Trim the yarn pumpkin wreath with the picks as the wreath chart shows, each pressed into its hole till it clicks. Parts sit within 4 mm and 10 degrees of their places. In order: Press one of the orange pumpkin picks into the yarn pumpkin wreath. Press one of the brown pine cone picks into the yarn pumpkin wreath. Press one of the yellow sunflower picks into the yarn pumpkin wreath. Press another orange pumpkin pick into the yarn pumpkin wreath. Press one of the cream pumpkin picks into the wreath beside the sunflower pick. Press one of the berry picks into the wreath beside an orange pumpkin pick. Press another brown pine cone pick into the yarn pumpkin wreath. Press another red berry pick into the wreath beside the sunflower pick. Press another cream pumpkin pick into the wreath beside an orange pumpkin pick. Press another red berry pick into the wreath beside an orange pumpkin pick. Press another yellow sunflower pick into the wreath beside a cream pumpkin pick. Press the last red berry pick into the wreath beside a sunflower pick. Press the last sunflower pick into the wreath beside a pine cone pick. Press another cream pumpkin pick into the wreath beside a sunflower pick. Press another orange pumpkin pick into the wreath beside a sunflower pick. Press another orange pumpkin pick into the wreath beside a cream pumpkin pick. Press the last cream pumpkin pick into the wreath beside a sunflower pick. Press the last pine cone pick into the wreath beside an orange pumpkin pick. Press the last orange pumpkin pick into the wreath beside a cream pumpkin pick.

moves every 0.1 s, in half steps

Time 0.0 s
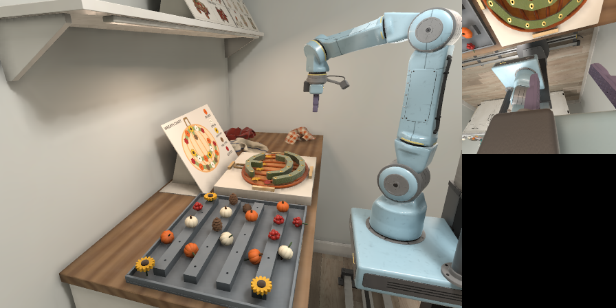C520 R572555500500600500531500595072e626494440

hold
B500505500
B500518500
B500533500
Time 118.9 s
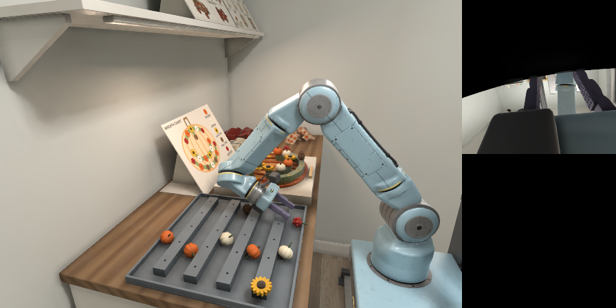C520 R537616425579550464541500591047e552533425

R532534484
R525530488
R517520494
R509510500
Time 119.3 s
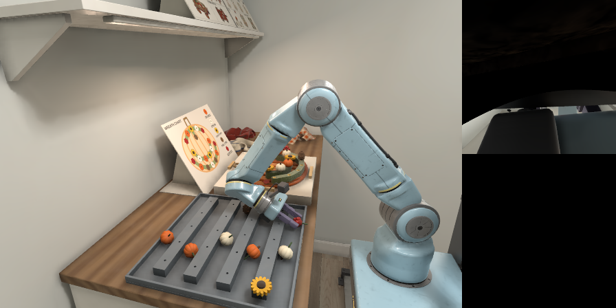C520 R542621423579550464541500591039e551533424

hold
hold
R502500499
hold
R500500500
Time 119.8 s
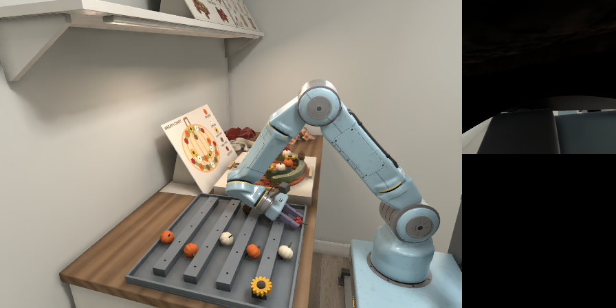C520 R542622423579550465541500591039e551533424

hold
R500500500500500500462
hold
hold
hold
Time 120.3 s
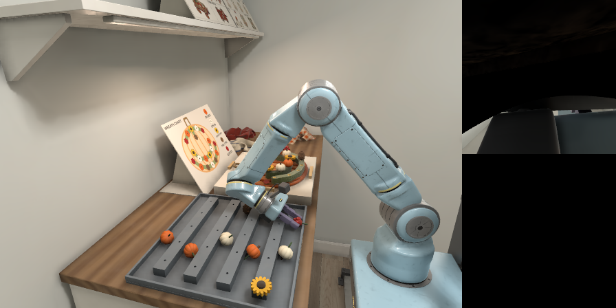C520 R542622423579550465541500591031e551533424

hold
hold
hold
hold
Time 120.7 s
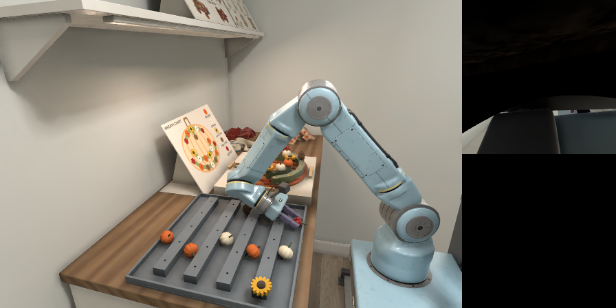C520 R542622423579550465541500591030e551533424

hold
hold
R499474503501502502500
R498448505503504505500
R495440522512516521500
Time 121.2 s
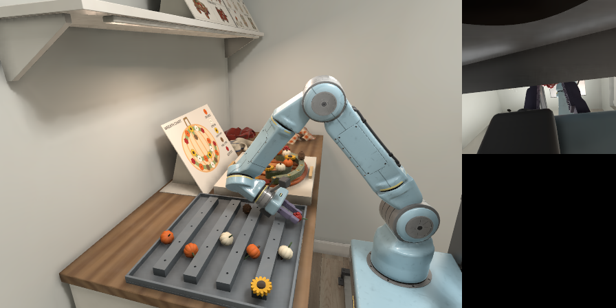C520 R542616423577552464542500591030e556530424

R489444541522528536500
R487450560528534544500
R482460569533534544500
R481468576535536541500
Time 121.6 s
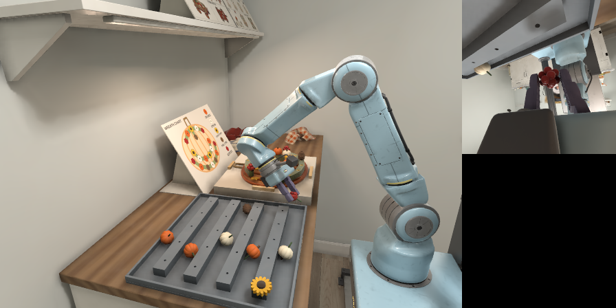C520 R539605435548579462562499578030e575519424

R483472579539536539500
R482476582542536535500
R482480582543534533500
R482486582545536529500
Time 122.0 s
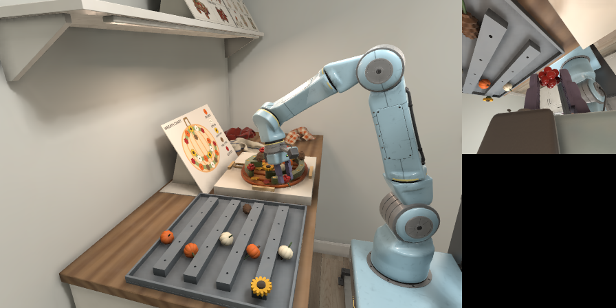C520 R535600453515597481582499558030e589514424

R484490581548536526500
R484494581551536522500
R486496580552536519500
R487502573552536515500
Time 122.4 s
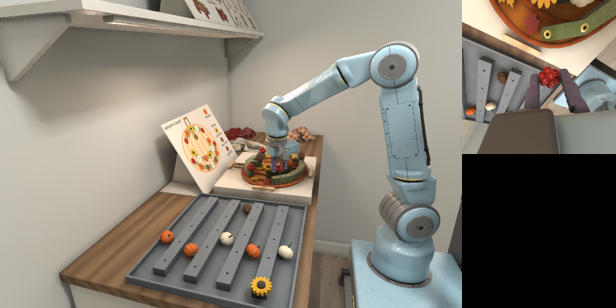C520 R532598469498599511594498535030e595512423

R489508563550534511500
R491518549543528506500
R493526532535522503500e456512477
R496520515521512501500
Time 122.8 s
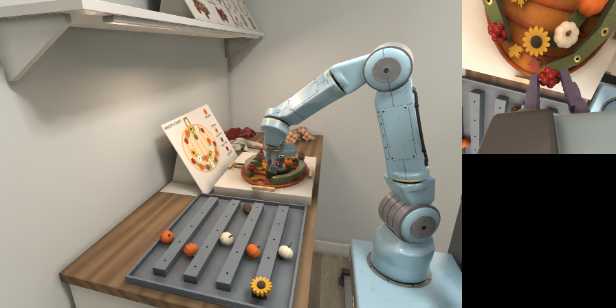C520 R530600482497590543599498511030e589513420

hold
hold
hold
R499506498502500499500
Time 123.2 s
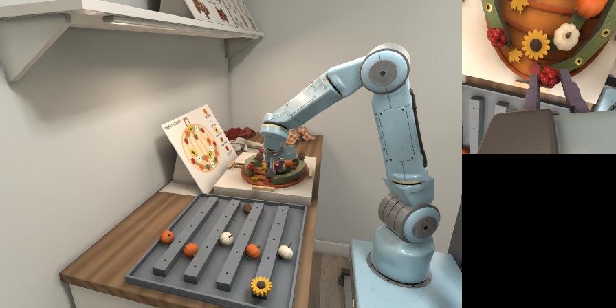C520 R529602483498587549600498508030e587514419

R501508497
R501510497
R500510500
R500512500
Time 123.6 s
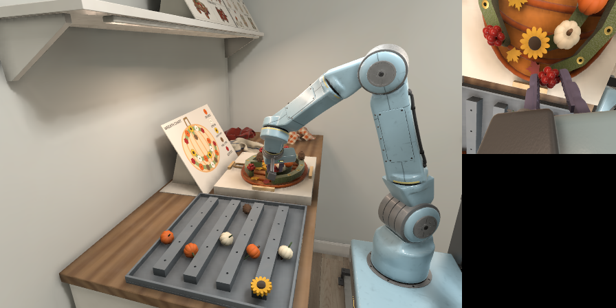C520 R529604482498587550600498508030e586514418

R500512500
hold
R500502500
hold
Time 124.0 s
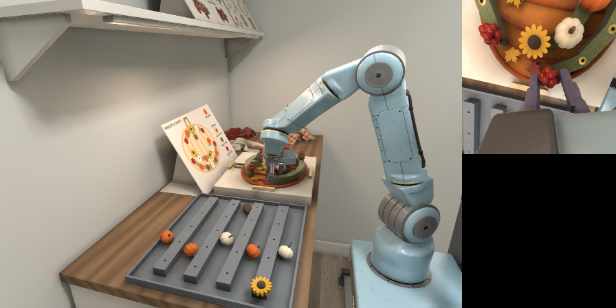C520 R530606482498587549600497508030e585515418

hold
R500512500
R500522500
R500524500502500499500
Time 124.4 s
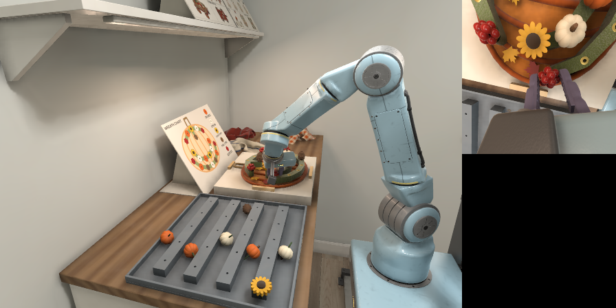C520 R529608483499587550600497508031e583515418

R500522500
hold
R500522500497500499500
hold
hold
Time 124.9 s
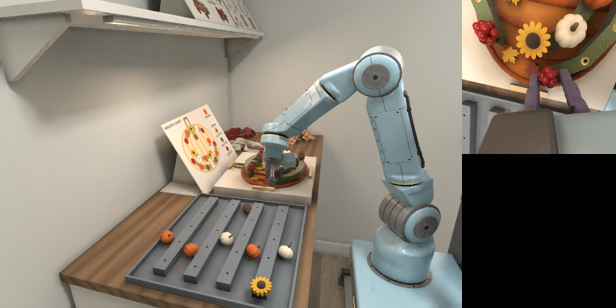C520 R530608483499586551600497508031e582515418

R500508500
R500496500
R500494500
hold
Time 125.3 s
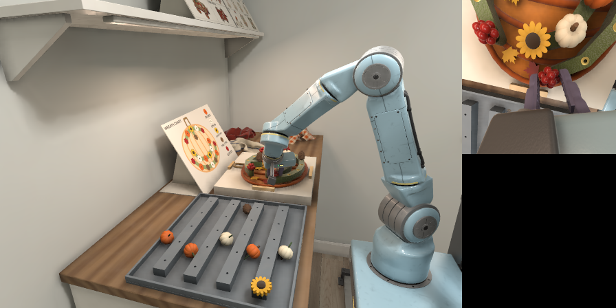C520 R530608483499587550600497508030e583515418

hold
R499498498500500500520
hold
hold
